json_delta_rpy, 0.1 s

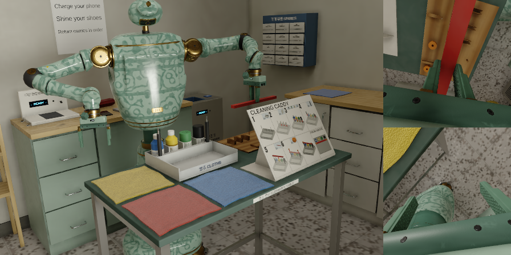R 272 -332 114, 16 -4 -99, -29 -96 0, 110. L 324 460 230, 1 1 -100, -96 -28 -1, 23. Base. Camera 1879 -486 610, -90 35 -27, 37 93 -5

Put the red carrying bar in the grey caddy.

{"left": {"position": {"x": 1.2, "y": -9.6, "z": 2.7}, "grip": 0.00}}
